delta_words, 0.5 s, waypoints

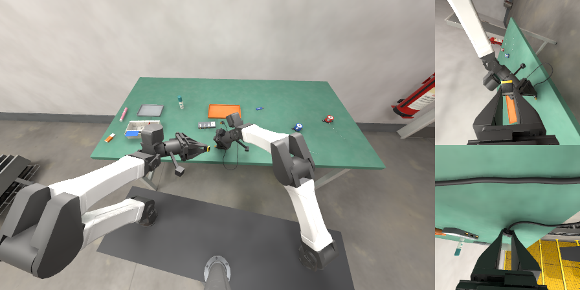R 12 678 460, -68 71 21, -27 3 -96, 18. L -53 480 318, 86 30 41, -12 90 -42, 21. Camera 1495, 0 82 57, 100 0 0

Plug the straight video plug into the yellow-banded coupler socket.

R right 26 up 72 near 25 tipaway 25 cw 1 tipright 18 close 10 L left 1 down 14 away 26 tipnear 5 cw 4 tipleft 2 close 10
